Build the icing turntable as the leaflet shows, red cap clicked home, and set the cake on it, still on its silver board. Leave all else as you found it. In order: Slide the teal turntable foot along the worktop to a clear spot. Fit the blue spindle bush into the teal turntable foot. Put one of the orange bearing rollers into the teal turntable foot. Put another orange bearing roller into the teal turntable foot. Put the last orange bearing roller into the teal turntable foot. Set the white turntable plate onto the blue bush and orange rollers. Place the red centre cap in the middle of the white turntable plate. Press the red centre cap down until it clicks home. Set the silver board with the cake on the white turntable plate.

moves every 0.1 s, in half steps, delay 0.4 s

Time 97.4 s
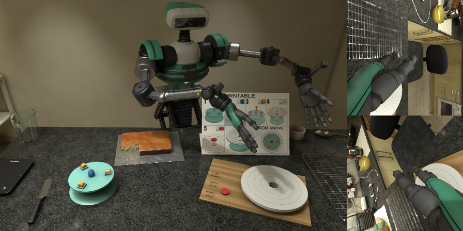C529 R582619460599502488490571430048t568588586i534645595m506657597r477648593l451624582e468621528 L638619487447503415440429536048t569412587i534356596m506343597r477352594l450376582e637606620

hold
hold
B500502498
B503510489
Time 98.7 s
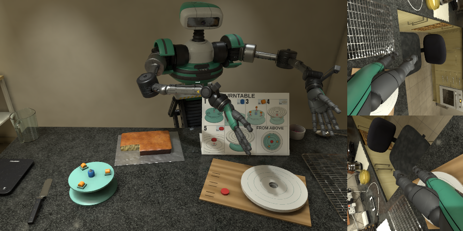C529 R577619453596503470477571433048t568588586i534645595m506657597r477648593l451624582e476616541 L638619470432503427447429546048t569412587i534356596m506343597r477352594l450376582e660606600

B508530470
B504515484
hold
hold
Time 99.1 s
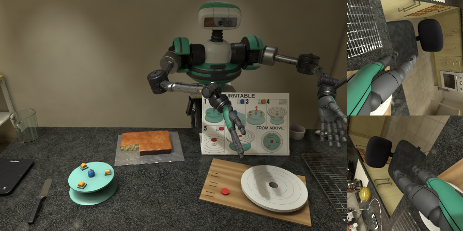C529 R572620447590503456467571437048t568588586i534645595m506657597r477648593l451624582e485616550 L635619454422503438455429554048t569412587i534356596m506343597r477352594l450376582e677606580

hold
hold
hold
hold
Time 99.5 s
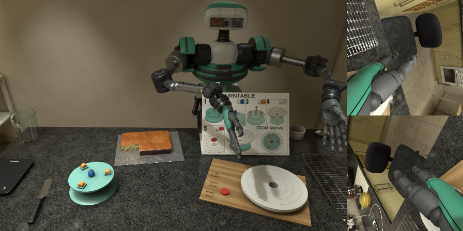C529 R571619446589503454466571438048t568588586i534645595m506657597r477648593l451624582e487616551 L633619452420503440456429555048t569412587i534356596m506343597r477352594l450376582e679606576

hold
hold
hold
hold
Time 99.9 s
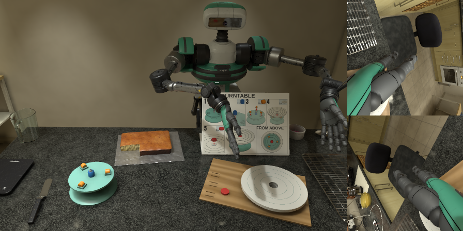C529 R571619446589503454466571438048t568588586i534645595m506657597r477648593l451624582e487616551 L633619452420503440456429555048t569412587i534356596m506343597r477352594l450376582e679606577

R502508501 L502510501
R502522501 L500522500
R499542502 L498540499
R496556499 L497556498
